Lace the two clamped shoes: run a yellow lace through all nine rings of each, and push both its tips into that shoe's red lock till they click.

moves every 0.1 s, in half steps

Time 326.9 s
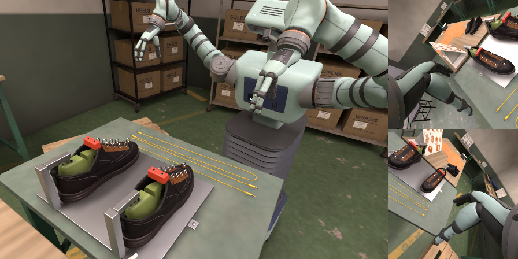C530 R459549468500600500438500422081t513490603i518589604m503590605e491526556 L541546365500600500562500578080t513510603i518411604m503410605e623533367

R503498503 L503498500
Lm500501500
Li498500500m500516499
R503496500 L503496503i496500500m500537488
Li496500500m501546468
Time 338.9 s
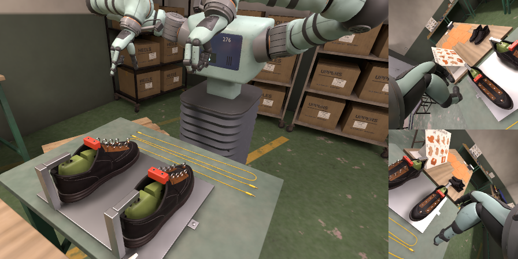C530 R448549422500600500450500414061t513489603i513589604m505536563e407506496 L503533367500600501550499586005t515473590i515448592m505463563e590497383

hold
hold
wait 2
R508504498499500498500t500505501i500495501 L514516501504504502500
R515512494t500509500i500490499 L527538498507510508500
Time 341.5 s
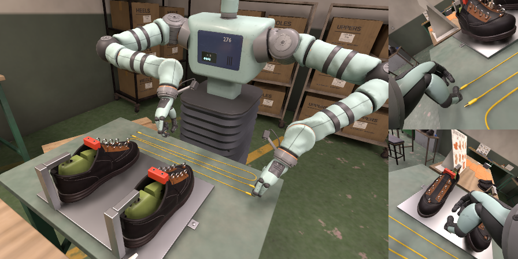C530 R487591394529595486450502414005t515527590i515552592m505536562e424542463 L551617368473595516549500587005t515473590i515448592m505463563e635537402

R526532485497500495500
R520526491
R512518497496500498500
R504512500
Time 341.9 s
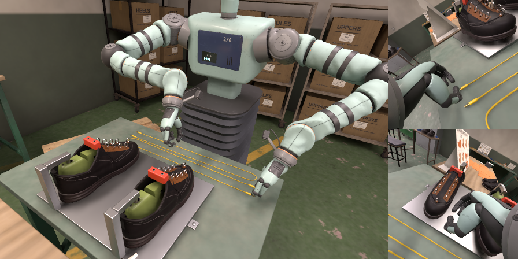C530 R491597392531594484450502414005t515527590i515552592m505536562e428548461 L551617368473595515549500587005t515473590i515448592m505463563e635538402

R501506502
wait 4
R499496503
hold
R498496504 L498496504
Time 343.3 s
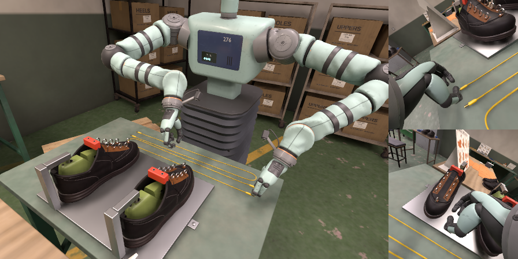C530 R491597392531594484450502414005t515527590i515552592m505536562e428549461 L551617368473595515549500587005t515473590i515448592m505463563e636539402

R499496503 L499496503e512536521
Le509536520
Le505526513
hold
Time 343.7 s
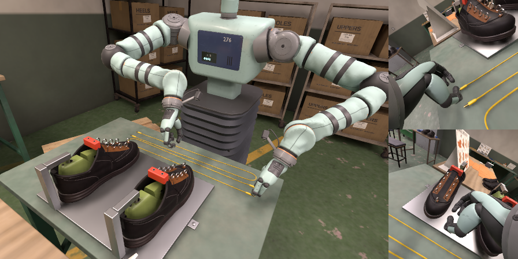C530 R491597392531594484450502414005t515527590i515552592m505536562e427549461 L551617368473595515549500587005t515473590i515448592m505463563e638546406

hold
hold
hold
L499514503
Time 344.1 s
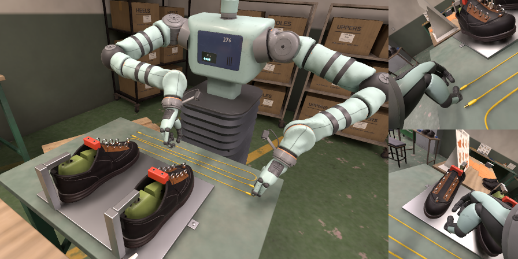C530 R491597392531594484450502414005t515527590i515552592m505536562e427549461 L551618368473595515549500587005t515473590i515448592m505463563e638546406

L499530503
L497530502
L498522501t500497501i500503500
L499512503t500495500i501505500
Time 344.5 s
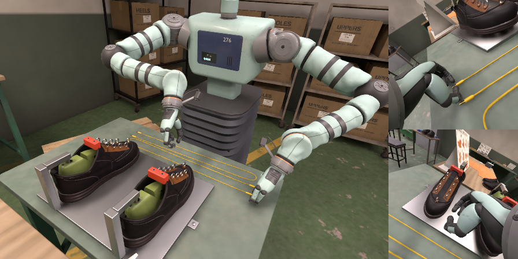C530 R491597392531594484450502414005t515527590i515552592m505536562e427549461 L551624368473595515549500587004t515473590i515448592m505463563e637551407

Li501505500
Lt500497500i501505500
L499502503t500498500i500505500
Lt500498501i500505500
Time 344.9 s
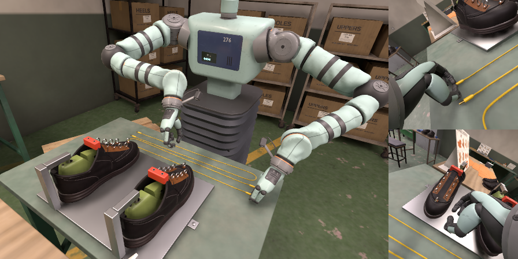C530 R491597392531594484450502414005t515527590i515552592m505536562e428549461 L551624368473595515549500587000t515469590i516455592m505463563e637552407

Lt500502500i499500500
Lt500499499i500502499m500500499
Lt500496497i501504497m500500497
Lt500494497i501505497
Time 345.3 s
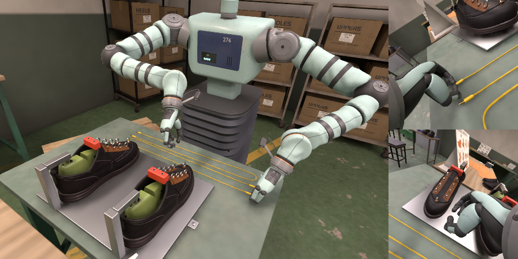C530 R491597392531594484450502414005t515527590i515552592m505536562e428549461 L551624368473595515549500587000t515469589i516456591m505463561e637552407

Lm500500497
Li501505498m500500497
L499492503t500495498
L499474503494500501500m500500497
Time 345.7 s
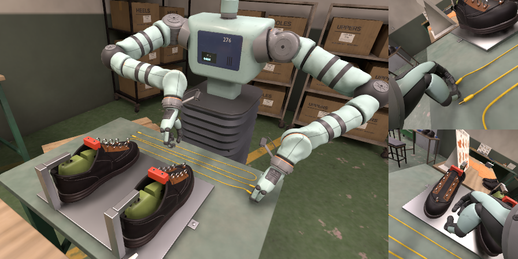C530 R491597392531594484450502414005t515527590i515552592m505536562e428549461 L551624368473595515549500587000t515468589i516457591m505463558e637551407

L494456506487502505500t500496499i500502499
L480450514482502508500t500498499i500501500m500500497
L463454519476502510500m500499498
L443464526471504510500
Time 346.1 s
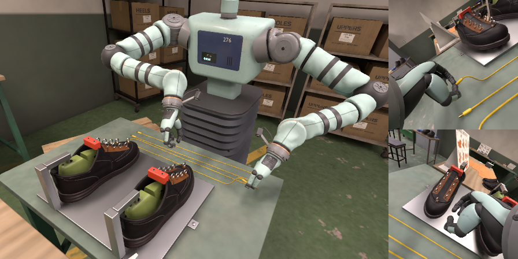C530 R491597392531594484450502414005t515527590i515552592m505536562e427549461 L545614370467595500550517585000t515468590i516457591m505463554e639553411

L434472529469504511500t500497499i500502499
L429474530469502514500t500498499
L429476530469502514500t500497499
L429474532468502512500t500498499i500501499
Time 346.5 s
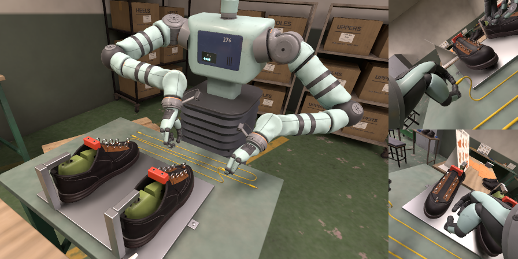C530 R491597392531594484450502414005t515527590i515552592m505536562e427549461 L529609376459589479549541577000t515468590i516457591m505462554e632572418

L429474532468502512500m500500501e447574533
L430476531469504514500
L429476530469504514500t500497498i500502499
L429476530468502512500i501503499
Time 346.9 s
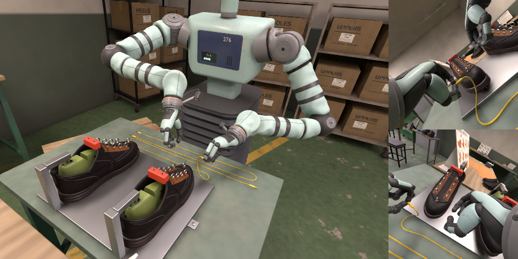C530 R491597392531594484450502414005t515527590i515552592m505536562e428549461 L513604381450577460545563563000t515468590i516456591m505462555e620588426

L433478528471502510500t501496498i501504498m500500499e440544524
L441484525479502508500t500498499i500502499e447530512
L450488522487502505500i500501499
L460494519t500498499m500500501
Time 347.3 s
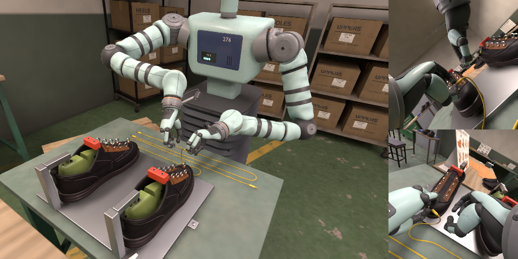C530 R491597392531594484450502414005t515527590i515552592m505536562e428549461 L500601386446568450543573553000t515468590i516456591m505462554e608596430

L473496513
L488498507
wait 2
L501496502
hold
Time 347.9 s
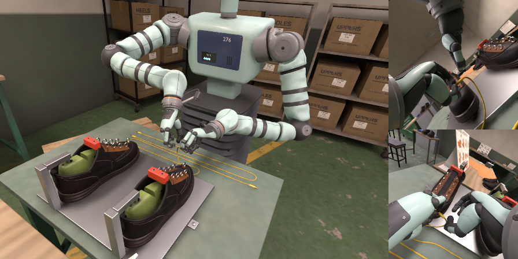C530 R491597392531594484450502414005t515527590i515552592m505536562e428549461 L497601387446568450543573553000t515468590i516456591m505462555e605597431

hold
R510506501504500502500
R521516500506502506500
R519516501
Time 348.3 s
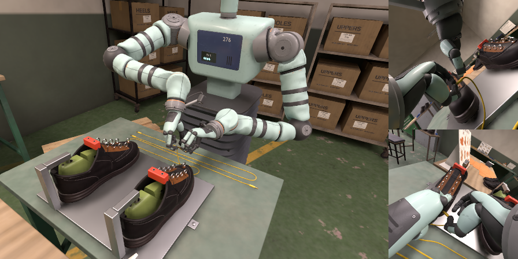C530 R494600392529595486449503414005t515527590i515552592m505536562e430550459 L497601387446568450543573553000t515468590i516456591m505462555e605597431

R512512500
R504506502501500502500
Rt500503500i500497500
R501498502t500505500i501495500
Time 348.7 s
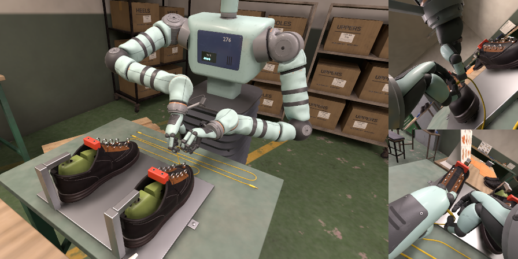C530 R494601392528595487449503414003t515528590i515551592m505536562e432551458 L497600387446568450543573553000t515468590i516456591m505462555e605597431

R502498499t500505500i501495500
Ri501495500
R501496502t500498500i500495500
Rt500500499i500498499
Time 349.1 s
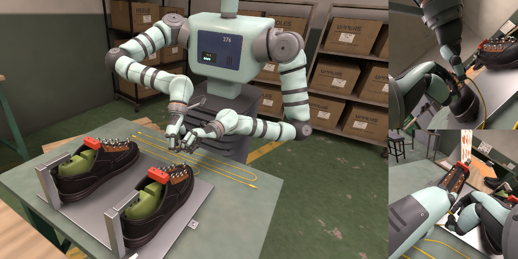C530 R495602391528595487449503414000t515529591i516546592m505536562e432551458 L497601387446568450543573553000t515468590i516456591m505462555e605597431

Rt501507497i501493496m500500498
Rt501512494i502489493m500500497
Rt502513494i503489493
Ri502489493m500500497
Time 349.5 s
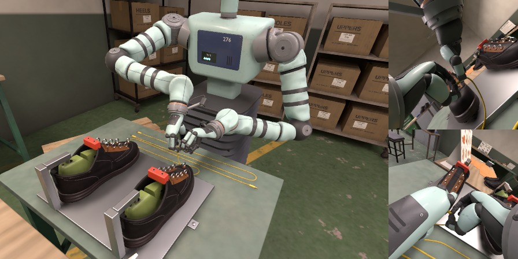C530 R495602391528595487449503414000t515532590i516544591m505536560e432551458 L498600387446568450543573553000t515468590i516456591m505462555e605597431

hold
Rm500500497 Lt501497499i500502500
R503498501
hold
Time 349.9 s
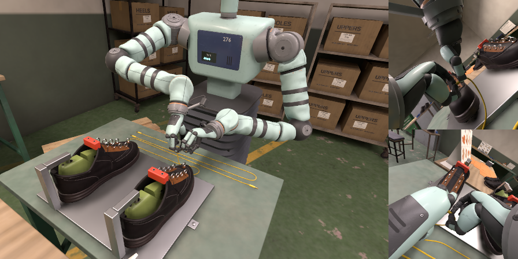C530 R495602391528595487449503414000t515532590i516545591m505536556e432551458 L498600387446568450543573553000t515468590i516456591m505462555e605597431

Rm500500497
Lt501496498i500503499
Lt501495497m500500499
Li501504498
Rm500501499 Lt502494497m500500498
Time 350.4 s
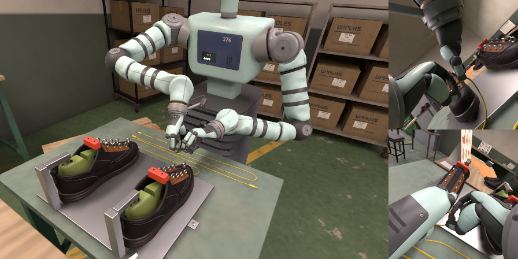C530 R495602391528595487449503414000t515532590i516545591m505536554e432551458 L498600387446568450543573553000t515468590i516457591m505462554e605597431

Lt502493496i501505497
hold
Lt501495498i501503499
L500498500t500499500i500501500
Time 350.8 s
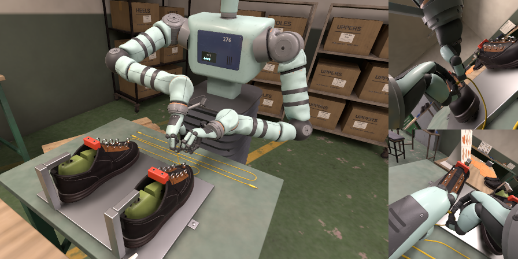C530 R495602391528595487449503414000t515532590i516545591m505537553e432551458 L498601387446568450543573553000t515468590i516457591m505462553e605597431

Lt500501500i500499500m500500501
Lt500502500i500498500
R499498498498502497500 L497498499499502498500t500502500i500497500
R492500491497506490500 L491498489495506491500t500503500i500497500
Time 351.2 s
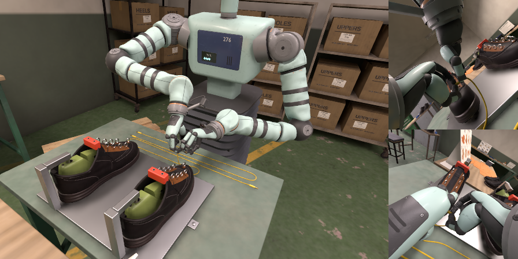C530 R495602390530594486448504415000t515533590i516545592m505537553e432552458 L497601386446568450545573552000t515470590i516454592m505462554e605597430

R484504481494510485500 L485498479494510485500t500506500i499493500m500500502
R479506475492512482500 L488496472493516481500t500507501m500501505
R478508474491512480500 L494490469494522478500t500504500m500501506
R479508473491512480500e492514514 L497486467495524475500t500499500m500500505
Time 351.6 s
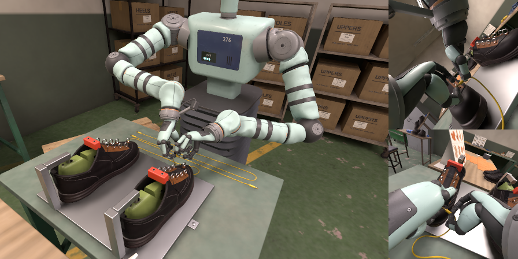C530 R491604384541588478441507419000t515533590i516544592m505537553e431556462 L495600380451574454562567541008t514476590i515448592m505464559e605590416

R480506474491512477500 L497482467495522475500m500500504
R479506475491514477500 L494480469496522477500
R480508477492512482500 L493484472495522480500
R489508485493508488500 L495494480497518483500
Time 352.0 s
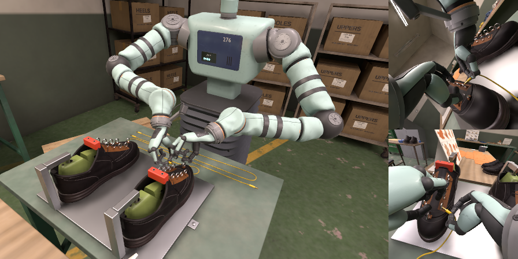C530 R487606378551580469436512424000t515533590i516544592m505537553e430559465 L494598373457580458578557528006t514474590i515448592m505464562e606575399

R497508495496506493500 L498500489501512490500
L501500497501506495500
R501498502 L499498503
hold
hold
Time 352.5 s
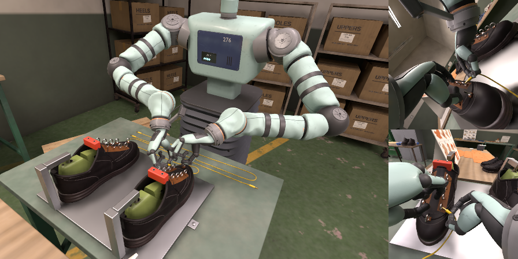C530 R487607377552578467434512426000t515533590i516544592m505537553e430561465 L494598372458582461581553525006t514474590i515448592m505464562e605569395

hold
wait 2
R499498503492498498500 L498500501
R500500504486498496500 L496504500
R500500504484498496500 L494506501500498500500e493502500
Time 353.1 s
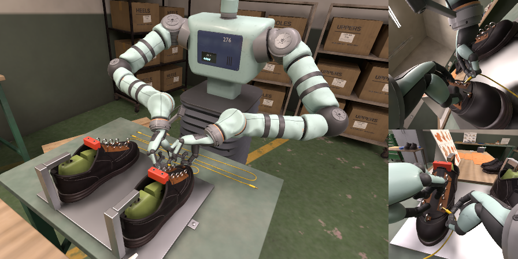C530 R487607377554576463435509424000t515533590i516544592m505537553e430563467 L493599372458582461581553525006t514474590i515448592m505464562e605570395

R502498503485498495500 L496506500
R507492496492500498500 L495504499498498501500
R513490490497500499500 L496504500
R514488487 L497502499
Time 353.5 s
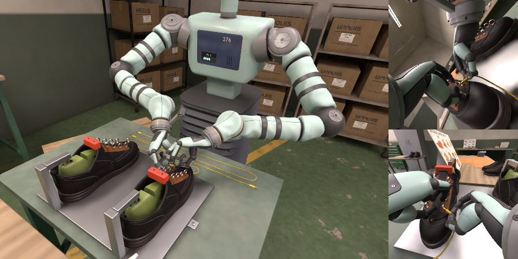C530 R488606376556572459436505423000t515533590i516544592m505537553e431565468 L492601371458581460580554526006t514474590i515448592m505464562e603571396

R512488488 L497502499
R507492496 L497502499
R503496501 L498500501t500499500i500503500
L499500503t500496500i500505500
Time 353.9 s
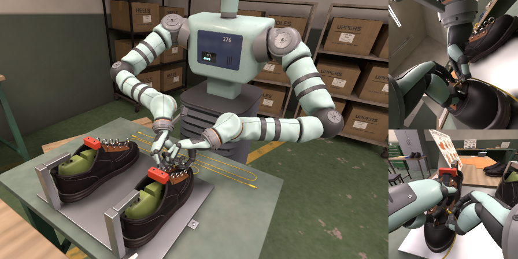C530 R490605374556572459436505423000t515532590i516544591m505537553e432565467 L492602370458581460580554526005t514474590i515448592m505464562e603572396

Li500505500
L500498500t500496500i500505500
Li501505500
Lt501497500i501505500
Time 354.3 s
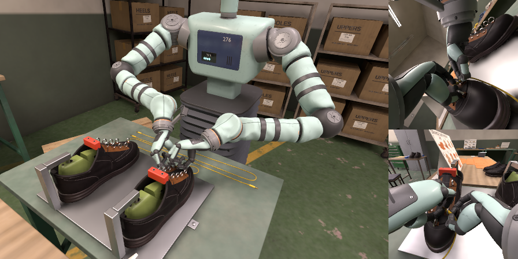C530 R490605374556572459436505423000t515533590i516544591m505537553e432565467 L492602370458581460580554526000t514470591i516454592m505464562e603572396

Lt500501500i500501500
Lt500499498i500502498
Lt501496497i501504496m500500497
Li501504498
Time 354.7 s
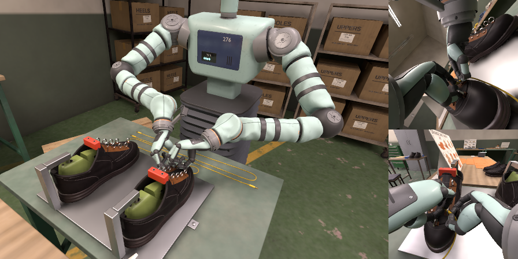C530 R490605374556572459436505423000t515532590i516544591m505537553e432565467 L492602370458581460580554526000t515469590i516456591m505464561e603572396

Lt500498500i500502500
Ri502489493m500501500 Lm500500497
R501496502t501507495i501493495m500500502
R502496499t500500499i500501499m500499506 L501496502t500497499i500503499m500500497
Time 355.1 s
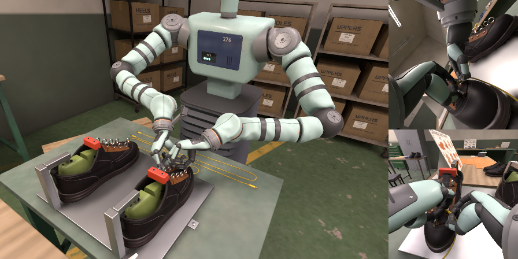C530 R490605374556572459436505423000t515532590i516544591m505538553e432565467 L492602370458581460580554526000t515469590i516457591m506463557e603572396

Rt500495500i499507500m500499508
Rt500494501i499508501
Ri499507501m500500504
R500496504498500501500i499506501 L501496502
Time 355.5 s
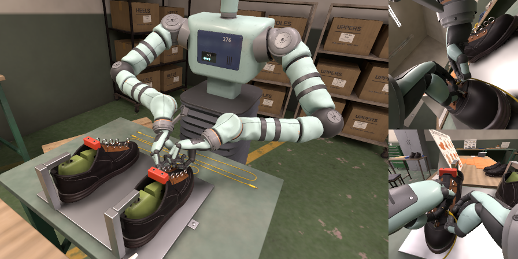C530 R490605374556572459436505423003t515527590i515550591m505536561e432565466 L492602370458581460580554526000t515469590i516457592m506463556e603572396

R493486508497500502500t500499500i499502500 L506494499499494503500
R488476512496500505500e484486505 L513490495499488505500
R495472507492498509500t500501500i500498500 L518486494498484504500
R505474501485498514500 L519486493500482500500
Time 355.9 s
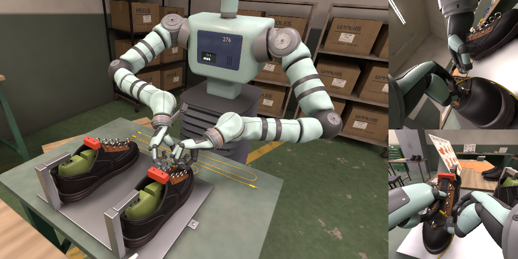C530 R489601375553573456436500423007t514526591i515554592m505536562e430563467 L494601369460580456577556531000t515469590i516457592m506463556e604574399

R516476495482498517500 L521486492502480496500
R524480490481498518500 L523486491505478493500
R526484489482498517500 L520486491505478493500
R521490492486498513500 L517486493504482495500
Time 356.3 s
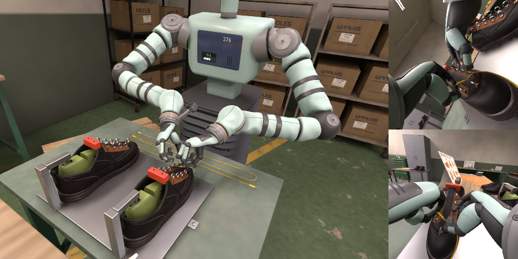C530 R493597373544573447439481423005t515527591i515553592m505536562e434566466 L499598366470583453573552545000t514469590i516457592m506463556e604576400

R510494497492500507500 L511490498502490496500
hold
R499496503498500501500
hold
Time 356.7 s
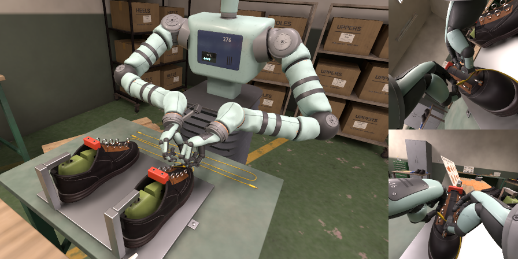C530 R494597372542572445440476424005t515527591i515553592m505536562e436567465 L501598366474584453572550549000t514469590i516457592m506463556e604576400

hold
hold
R513506495e511498487
R525514488
R522514487
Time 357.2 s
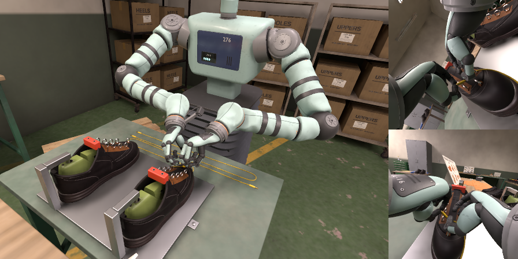C530 R497599370542572445440476424005t515527591i515553592m505536562e438568463 L501598366474584453572550549000t514469590i516457592m506463556e604577400

R514512492
R508506498
Rt500501500i500497500
Rt500503500i501495500
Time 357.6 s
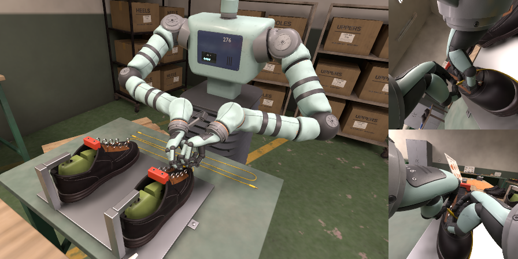C530 R499601369542572445440476424005t515527591i515552592m505536562e441569462 L501598366473584453572550549000t514469590i516457592m506463556e604577400

R500494500i501495500
Rt500503500i501495500
R501496502t500503500i500495500
Rt500503499i500495499
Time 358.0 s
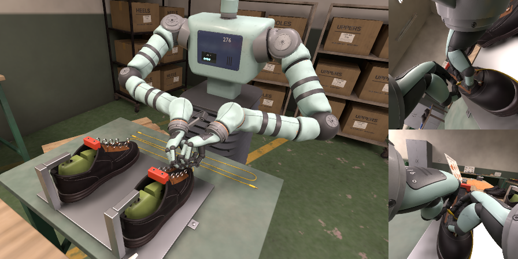C530 R499601369542572445440476424000t515530591i516546592m505536562e441569462 L501598366473584453572550549000t514469590i516457592m506463556e604577400

Rt500501498i500497498
Rt501506496i502494495m500500498
Rt501510494i502490493m500500497
Rt501511494i502490493
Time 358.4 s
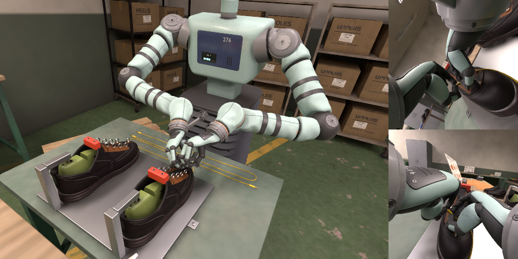C530 R499601369542572445440476424000t515532589i517545591m505536560e441569462 L501598366473584453572550549000t514469590i516457592m506463556e604577400

Ri501489493m500500497 Lt500498499i500501499
Rt501510495 L500496500t500499500i500499500
R501496502m500500497 Lt500501500
L500496500t500502500i500498500
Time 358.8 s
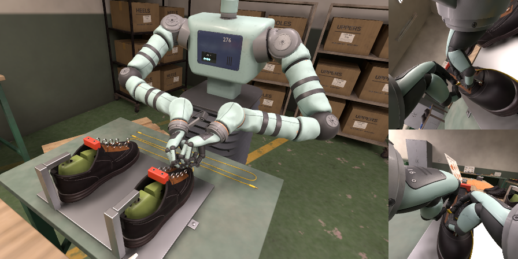C530 R499601368542572445440476424000t515532589i516545591m505536557e441569462 L501597366473584453572550549000t514469590i516456592m506463556e604577400

R494494510502502503500i502488493m500500497 Lt500503500i500498500
R482490524505504509500 Lt500503500i499497500
R469490539509506516500e475490512 L500494504502500503500t500506500i499492500m500500503
R457494553513510522500t502511494m500501498e471492517 L502490511507502508500t500504500i499493500m500500502
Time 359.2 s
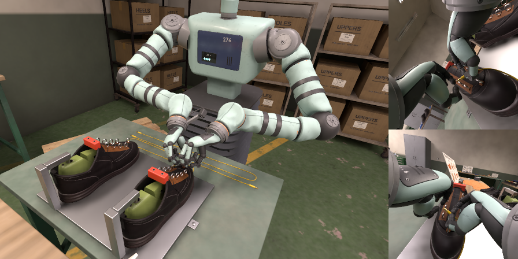C530 R495600373535577446439475424000t514532590i516544591m505536554e438568463 L501597366472584453571550549003t514474590i515452592m506464556e604576400

R449502560515510526500e471498526 L505490516509504508500t500501500m500500502
R449510560513510527500e475504528 L507494517510504510500t501498500m500500504
R451514559513512527500e479508528 L507496519512504512500t500498500
R451518559515512526500e483512526 L507498519513506514500m500500503
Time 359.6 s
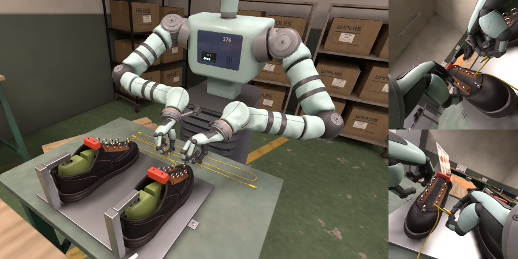C530 R484602386515587453439471427000t514532590i516544592m505537553e432569470 L502596369465585461568552551006t515474590i515447592m506464561e608576402

R456516551513510522500e486510524 L507498517513506514500
R468512537510508517500e492508518 L507498517510506513500
R488504516506506510500 L506500515512504512500
R515500494503502505500 L504504514512504512500e512496505
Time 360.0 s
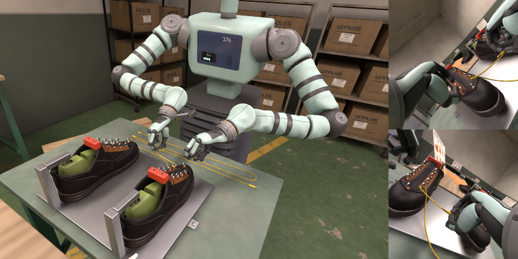C530 R477605394501591459438468428000t514532590i516544592m505537553e431571473 L503597373455584471565554553005t514474590i515447592m506464562e613576404

R535498473 L502510511512506512500e510500506
R549496460 L497512506512506512500e505506509
R553494460 L496512505510504513500e502508508
R547494466 L498510504508504509500e502506508
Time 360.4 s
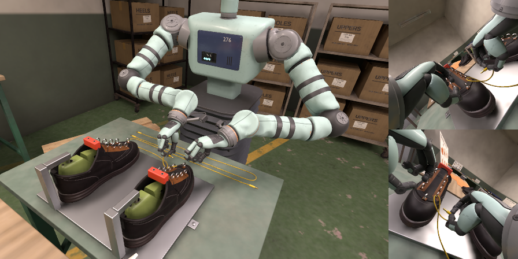C530 R485605387500591460438468428000t514532590i516544592m505537553e440572465 L503599374447582479563555555005t514474590i515447592m506464562e614576406

R536494474 L499504505506502506500e500504504
R525496483
R515496489 L498498504
hold
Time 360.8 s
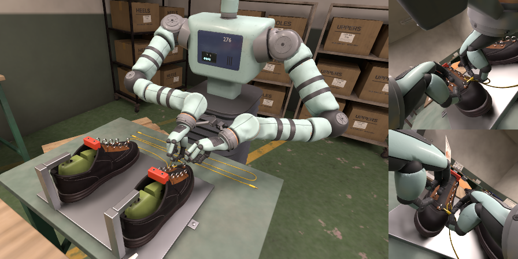C530 R492605381500591460438468428000t514532590i516544592m505537553e447571461 L502601375444581482561555557005t514474590i515447592m506464562e615577406

hold
hold
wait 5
R498498504
hold
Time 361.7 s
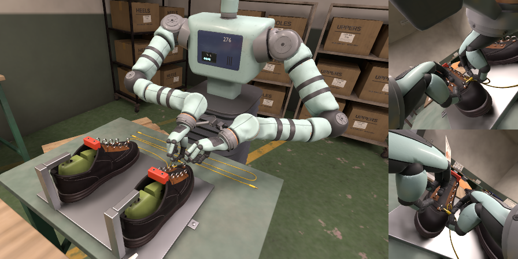C530 R492605381500591460438468428000t514532590i516544592m505537553e446571461 L502601375444581482561555557005t514474590i515447592m506464562e615577406

hold
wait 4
R503498498 L497500502500502500500
R506498494 L492504502497502499500
R509496492 L490508503
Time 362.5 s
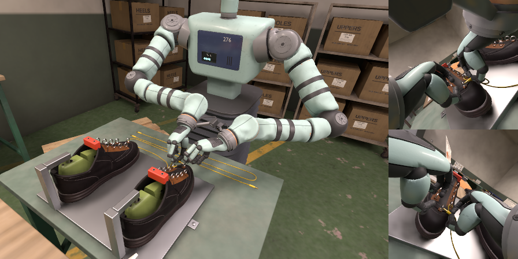C530 R493605380500591460438468428000t514532590i516544592m505537553e447571460 L501601375444581482562555556005t514474590i515447592m506464562e614577406

R514496492 L490508503497502499500
R514496492 L492506502
R512494493 L494502501
L496502500
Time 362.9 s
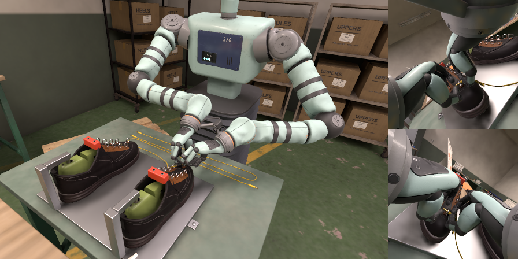C530 R496605378500591460438468428000t514532590i516544592m505537553e451571458 L500603375444581482563556554005t514474590i515447592m506464562e612579407

L496502500t500498500i500503500
L497500502t500496500i500505500
Li500505500
L499498503i501505500
